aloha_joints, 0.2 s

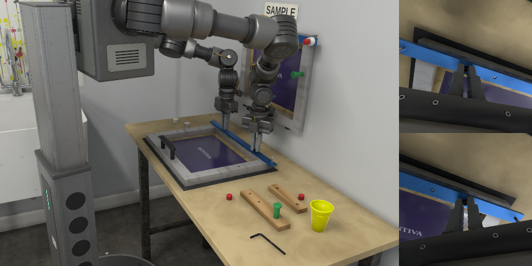R joints 83 23 -125 84 -52 -3 -51, 528 -232 48, 0 0 -100, 39 -92 0, 9. L joints 65 -12 -75 27 -75 -29 118, 575 3 50, 0 0 -100, -7 -100 0, 8. Torso joints 877. Base. Camera -388 -1095 602, 56 74 -37, 81 -59 3
[1.133, -0.205, -1.301, 0.476, -1.317, -0.500, 2.059, 0.07, 1.446, 0.399, -2.173, 1.462, -0.916, -0.052, -0.891, 0.08, 0.877, 0.000, 0.000, 0.000]

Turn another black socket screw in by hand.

[1.150, -0.209, -1.382, 0.482, -1.309, -0.425, 1.722, 0.00, 1.406, 0.421, -2.085, 1.446, -0.980, -0.083, -0.558, 0.00, 0.877, 0.000, 0.000, 0.000]
